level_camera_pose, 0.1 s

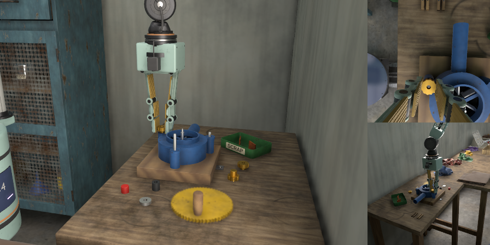R -63 301 946, 0 100 0, 94 0 -33, 28. Base. Camera 407, 0 30 95, 100 -1 0
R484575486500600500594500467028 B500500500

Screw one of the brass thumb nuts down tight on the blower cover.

R484575486500600500577500436000
